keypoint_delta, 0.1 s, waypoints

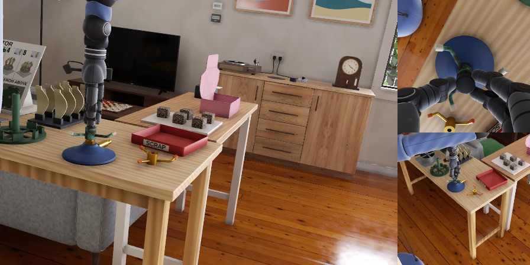R -281 311 1152, 0 100 0, -18 0 98, 21, tips 0 -22 176, 15 22 178, -15 21 177. Base. Camera 431, 3 26 96, 99 -12 0

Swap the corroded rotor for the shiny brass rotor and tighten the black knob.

R502500500513499527486499477t500510496i500491497m500494498 B500500500
